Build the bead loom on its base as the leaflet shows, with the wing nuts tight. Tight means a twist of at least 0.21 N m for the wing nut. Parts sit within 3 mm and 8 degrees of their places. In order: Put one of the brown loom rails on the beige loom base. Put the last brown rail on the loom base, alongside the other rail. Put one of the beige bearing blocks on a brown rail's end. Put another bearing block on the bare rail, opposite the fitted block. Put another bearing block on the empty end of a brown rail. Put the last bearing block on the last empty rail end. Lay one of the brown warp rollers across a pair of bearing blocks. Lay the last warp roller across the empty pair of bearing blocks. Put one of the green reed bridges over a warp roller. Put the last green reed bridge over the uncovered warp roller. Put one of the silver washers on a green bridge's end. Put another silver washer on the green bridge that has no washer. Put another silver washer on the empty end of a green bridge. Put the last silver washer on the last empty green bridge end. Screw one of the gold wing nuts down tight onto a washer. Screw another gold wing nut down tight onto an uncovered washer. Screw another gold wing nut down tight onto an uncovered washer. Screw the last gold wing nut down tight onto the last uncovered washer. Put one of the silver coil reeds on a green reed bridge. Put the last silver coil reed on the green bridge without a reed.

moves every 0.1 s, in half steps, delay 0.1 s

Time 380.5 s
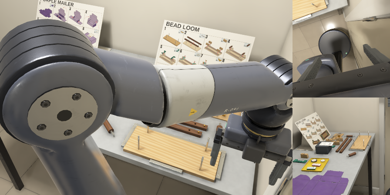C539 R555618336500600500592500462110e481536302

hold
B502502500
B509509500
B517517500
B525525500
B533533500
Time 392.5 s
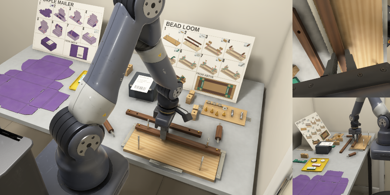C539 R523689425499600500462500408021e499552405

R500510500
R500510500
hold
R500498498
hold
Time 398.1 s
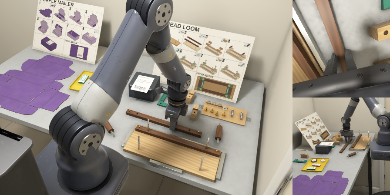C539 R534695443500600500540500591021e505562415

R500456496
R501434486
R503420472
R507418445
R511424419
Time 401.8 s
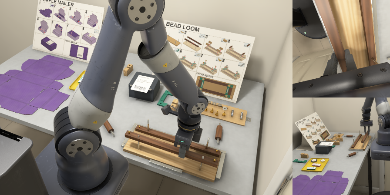C539 R537678395500600500539500592021e498545383

R500510500
R500510500
R500510500
R500510500
R500510500
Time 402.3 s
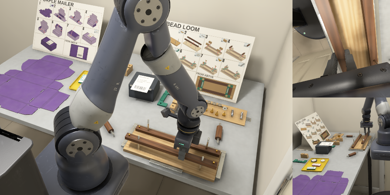C539 R537681395500600500539500592021e500547384

R498510498
R498510498
R500510500
R500510500
R500510500
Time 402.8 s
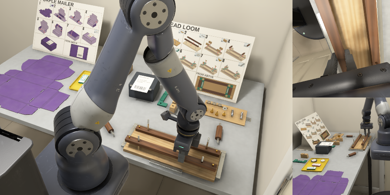C539 R537684395500600500539500592021e503548385

R498510500
R500510500
R500510500
R500510500
R498510500
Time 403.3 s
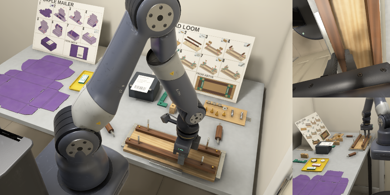C539 R537687395500600500539500592021e506550386

R498510500
R500510500500500498500
R500510498
R498510498
R500510500
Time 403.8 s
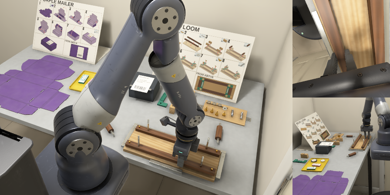C539 R537690395500600500539500592021e509552387

R500510500
hold
R500500500
hold
hold
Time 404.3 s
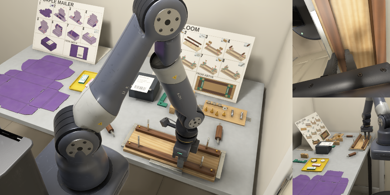C539 R537691395500600500539500592021e510553387

hold
hold
hold
R498500500500500500513
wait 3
R500490500
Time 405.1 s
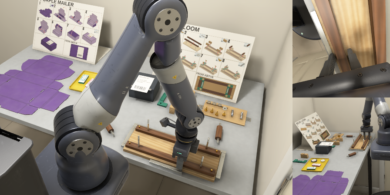C539 R537691395500600500539500592034e510553387

R500468500500504500500
R499448512500514500500
R497438538502530500497
R498442570500548500500
R497464601500564502500
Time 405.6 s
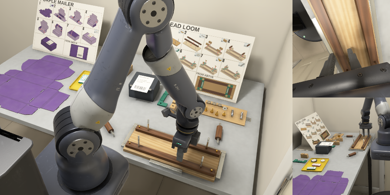C539 R537682399501600500549500587031e501547386

R497484621500574502500
R498496629500582500500
R498500629502584498500
R497500627502584500500
R497500625502582500500
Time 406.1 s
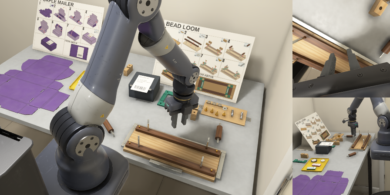C539 R536676431501600500594500534031e497549400

R497502619502574500500
R498504607502562500500
R498510589500548500500
R498518564500534500500
R499526534502520500500
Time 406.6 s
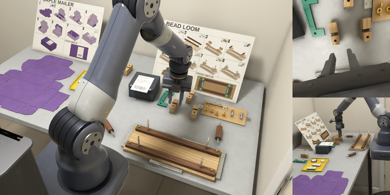C539 R535677461500600499596499472031e498558417

R501526512502510500500
R500514502502504500500
hold
hold
R500498498
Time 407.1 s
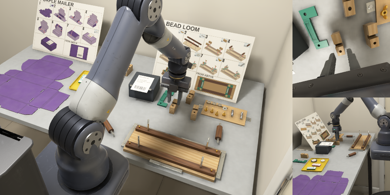C539 R535682466500600500593500463031e499562421

R500504498
R496518498500502500500
R496528498
R496532500500502500500
R498528498
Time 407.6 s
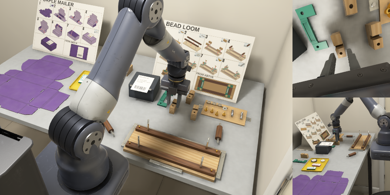C539 R535687466500600500592500462031e500563422

R500520498
R500512498
hold
R500500498500500500469
hold
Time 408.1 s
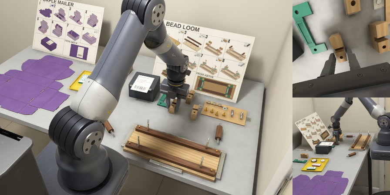C539 R535691467500600500592500461031e502566425

hold
hold
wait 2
R498490498500498500500
R498466498500494500500
R495440492500484500500
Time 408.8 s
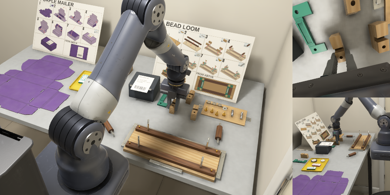C539 R535690466500600500592500462022e501566424

R488416481500468500500
R474408462500452502500
R456412438500436502500
R440428417500426500500
R431448404500420500500
